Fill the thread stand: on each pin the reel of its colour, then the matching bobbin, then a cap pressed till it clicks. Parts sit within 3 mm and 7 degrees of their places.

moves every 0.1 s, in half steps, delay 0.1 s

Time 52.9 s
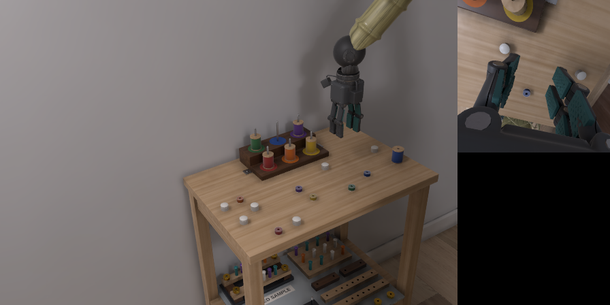C531 R583667554499600500588501547051e658517535

R609518490e552478499
R609522490e548480497
R606526490e542486497
R591530492e527492499
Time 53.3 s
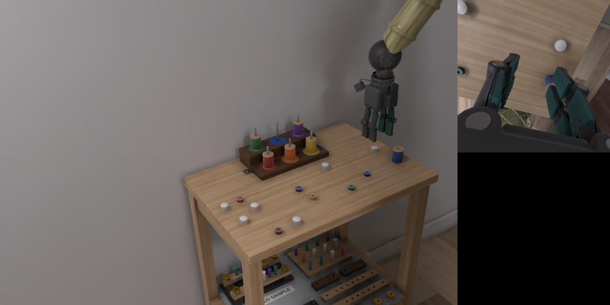C531 R604671552499600500588501547051e667514535

R572534493e508500503
R541532496e493506504
R516524499e484508504
R503512500e487506501
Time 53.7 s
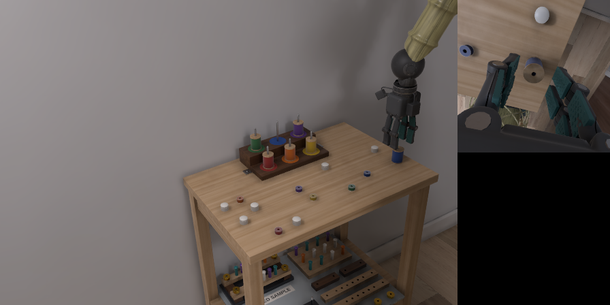C531 R617679551499600500588501547051e670514536

Re493502501
hold
hold
R499500499
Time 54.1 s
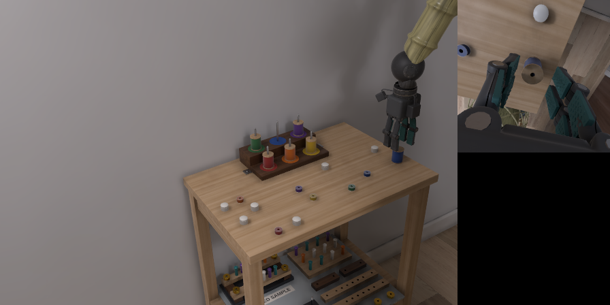C531 R617679551500600500588500547051e669514536

R499504499
R500508497
R500510497
R500510497
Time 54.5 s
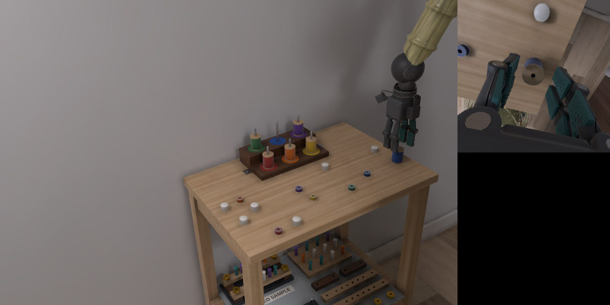C531 R617680550500600500588500547051e668514536

R500510497
R500510500
R500510500
R500510500
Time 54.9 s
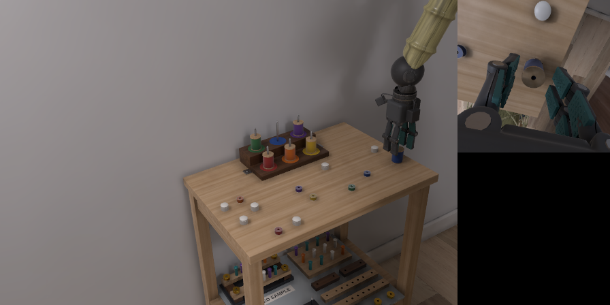C531 R617683550500600500588500547051e665515536

R499510499
R499510499
R500510500
R500508500
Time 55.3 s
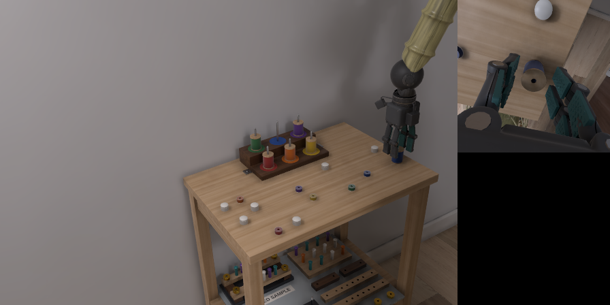C531 R617685550500600500588500547051e662517537

hold
R499502499
R499500499500500500476
R500500500
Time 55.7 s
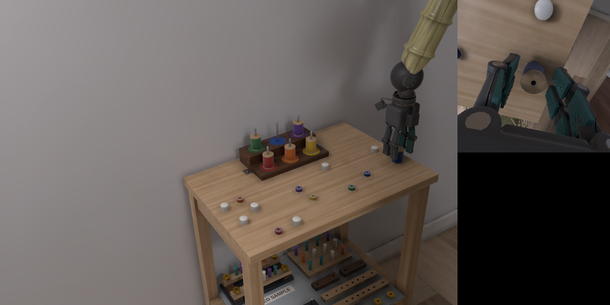C531 R617686550500600500588500547051e662517537

hold
hold
hold
R499500499500500500492
hold
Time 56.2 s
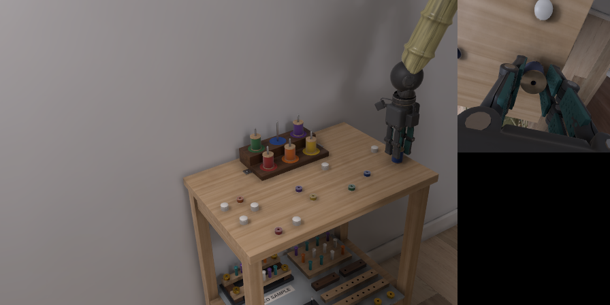C531 R617686550500600500588500547031e662517537

hold
hold
R497486500
R489472503e525488497
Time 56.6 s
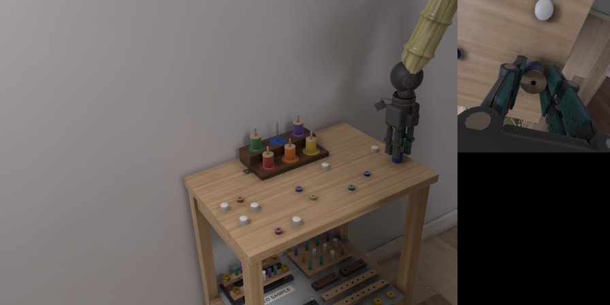C531 R617686550500600500588500547031e662517537

R463458508e527490499
R436450516e517496500
R417452521e503502503
R408456524e489510506
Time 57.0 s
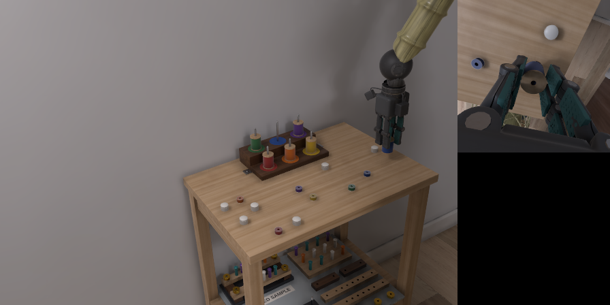C531 R607676553500600500588500547031e666515537

R405460524e479514507
R404464525e473516507
R404464525e467518507
R402466524e463520506
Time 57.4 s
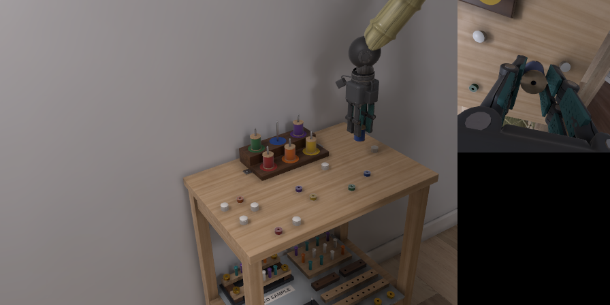C531 R587668558500600500588500547031e662518538

R402464524e459520501
R402466524e456524501
R404464525e455524500
R404466525e452526500
